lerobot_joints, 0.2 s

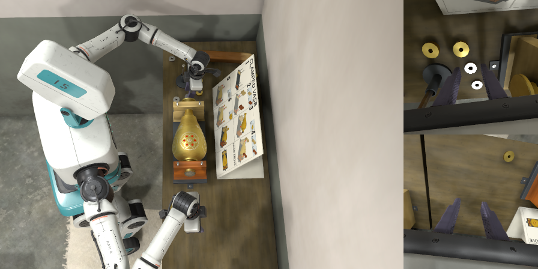R joints 92 92 -83 132 -93 91 57, 345 -390 178, 18 -6 -98, 30 95 0, 46. L joints 82 30 -98 72 -87 86 30, 503 200 28, -19 4 -98, -23 -97 0, 45. Torso joints 349. Base. Camera 199 -742 1769, 15 39 -91, 94 -34 2
{"right_j1.pos": 91.8, "right_j2.pos": 92.4, "right_j3.pos": -83.0, "right_j4.pos": 132.0, "right_j5.pos": -93.3, "right_j6.pos": 90.5, "right_j7.pos": 57.1, "right_grip.pos": 36, "left_j1.pos": 81.9, "left_j2.pos": 29.5, "left_j3.pos": -97.7, "left_j4.pos": 72.3, "left_j5.pos": -87.4, "left_j6.pos": 86.3, "left_j7.pos": 29.6, "left_grip.pos": 36, "t1.pos": 348.6, "forward.pos": 0.0, "left.pos": 0.0, "turn_left.pos": 0.0}

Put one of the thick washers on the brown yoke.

{"right_j1.pos": 91.8, "right_j2.pos": 92.4, "right_j3.pos": -83.0, "right_j4.pos": 132.0, "right_j5.pos": -93.3, "right_j6.pos": 90.5, "right_j7.pos": 57.1, "right_grip.pos": 36, "left_j1.pos": 81.1, "left_j2.pos": 29.3, "left_j3.pos": -98.1, "left_j4.pos": 72.3, "left_j5.pos": -88.3, "left_j6.pos": 85.1, "left_j7.pos": 29.5, "left_grip.pos": 4, "t1.pos": 348.6, "forward.pos": -0.1, "left.pos": 0.0, "turn_left.pos": 0.0}
